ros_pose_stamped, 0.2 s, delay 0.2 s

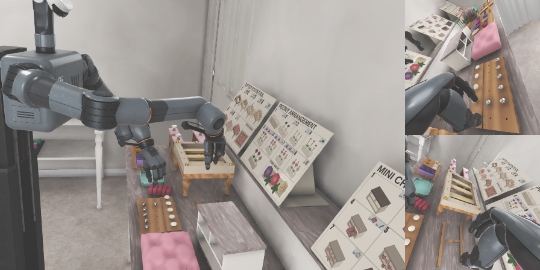R 649 -20 254, 0 0 -100, 23 97 0, 42, tips 17 17 124, 26 76 124, 6 76 125, -13 40 66. L 427 72 109, 6 8 -100, -74 67 1, 13, tips 16 -26 124, 25 -66 125, 6 -43 74, -13 -40 67. Base. Camera 677 -1238 759, -5 95 -32, 99 8 8
right_pose: {position: {x: 0.6486, y: -0.0204, z: 0.2536}, orientation: {x: -0.115, y: -0.993, z: 0.001, w: 0.002}}
right_gripper: {position: 0.0419}
right_thumb: {thumb_x: 0.0171, thumb_y: 0.0174, thumb_z: 0.1240}
right_index: {index_x: 0.0262, index_y: 0.0756, index_z: 0.1243}
right_middle: {middle_x: 0.0056, middle_y: 0.0760, middle_z: 0.1246}
right_ring: {ring_x: -0.0131, ring_y: 0.0400, ring_z: 0.0663}
left_pose: {position: {x: 0.4268, y: 0.0720, z: 0.1091}, orientation: {x: -0.405, y: 0.913, z: 0.024, w: 0.042}}
left_gripper: {position: 0.0125}
left_thumb: {thumb_x: 0.0165, thumb_y: -0.0259, thumb_z: 0.1239}
left_index: {index_x: 0.0253, index_y: -0.0665, index_z: 0.1247}
left_middle: {middle_x: 0.0056, middle_y: -0.0434, middle_z: 0.0744}
left_ring: {ring_x: -0.0131, ring_y: -0.0402, ring_z: 0.0666}
base: {forward: 0.0000, left: 0.0000, turn_left: 0.000}

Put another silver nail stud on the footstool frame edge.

right_pose: {position: {x: 0.6487, y: -0.0203, z: 0.2533}, orientation: {x: -0.115, y: -0.993, z: 0.001, w: 0.002}}
right_gripper: {position: 0.0420}
right_thumb: {thumb_x: 0.0172, thumb_y: 0.0175, thumb_z: 0.1240}
right_middle: {middle_x: 0.0056, middle_y: 0.0752, middle_z: 0.1245}
right_ring: {ring_x: -0.0133, ring_y: 0.0405, ring_z: 0.0657}
left_pose: {position: {x: 0.4035, y: 0.0347, z: 0.0599}, orientation: {x: -0.395, y: 0.918, z: 0.019, w: 0.043}}
left_gripper: {position: 0.0124}
left_thumb: {thumb_x: 0.0166, thumb_y: -0.0267, thumb_z: 0.1234}
left_index: {index_x: 0.0249, index_y: -0.0672, index_z: 0.1255}
left_middle: {middle_x: 0.0056, middle_y: -0.0436, middle_z: 0.0737}
left_ring: {ring_x: -0.0132, ring_y: -0.0402, ring_z: 0.0661}
